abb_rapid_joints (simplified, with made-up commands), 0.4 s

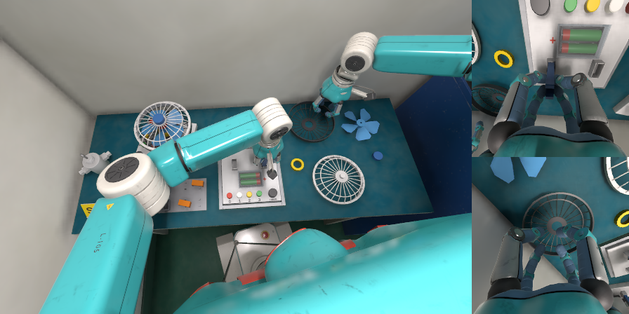R joints 64 55 -79 88 82 -70 -43, 485 -295 96, -1 1 -100, 0 100 1, 30, tips 0 -22 123, 21 0 123, 0 21 123, -21 0 123. L joints 63 7 -71 81 60 -87 25, 384 -54 92, 2 -6 -100, -54 84 -6, 13, tips 0 12 121, 13 0 122, 0 -14 122, -13 0 122. Torso joints 518. Base. Camera 168 91 694, 37 -9 -93, -29 -96 -2
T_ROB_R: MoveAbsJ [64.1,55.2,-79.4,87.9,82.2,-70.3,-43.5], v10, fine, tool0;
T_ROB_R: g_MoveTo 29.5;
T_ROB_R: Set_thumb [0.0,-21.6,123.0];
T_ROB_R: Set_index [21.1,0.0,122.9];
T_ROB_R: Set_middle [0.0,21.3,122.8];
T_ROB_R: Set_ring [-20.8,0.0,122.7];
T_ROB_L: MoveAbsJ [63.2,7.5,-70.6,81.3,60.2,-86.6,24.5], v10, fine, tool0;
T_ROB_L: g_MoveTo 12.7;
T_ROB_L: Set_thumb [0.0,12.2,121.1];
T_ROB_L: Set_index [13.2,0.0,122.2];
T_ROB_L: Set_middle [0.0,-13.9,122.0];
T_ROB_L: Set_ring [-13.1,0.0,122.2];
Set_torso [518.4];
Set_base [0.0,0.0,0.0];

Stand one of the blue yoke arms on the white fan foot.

T_ROB_R: MoveAbsJ [64.1,55.1,-79.4,87.6,82.2,-70.3,-43.6], v10, fine, tool0;
T_ROB_R: g_MoveTo 30.0;
T_ROB_R: Set_thumb [0.0,-22.0,123.1];
T_ROB_R: Set_index [21.3,0.0,123.1];
T_ROB_R: Set_middle [0.0,21.4,123.0];
T_ROB_R: Set_ring [-21.0,0.0,123.0];
T_ROB_L: MoveAbsJ [62.3,7.2,-71.3,79.9,59.5,-85.4,23.7], v30, fine, tool0;
T_ROB_L: g_MoveTo 0.0;
T_ROB_L: Set_thumb [0.0,-13.7,100.9];
T_ROB_L: Set_index [-25.5,0.0,86.3];
T_ROB_L: Set_middle [0.0,25.0,85.0];
T_ROB_L: Set_ring [25.9,0.0,85.2];
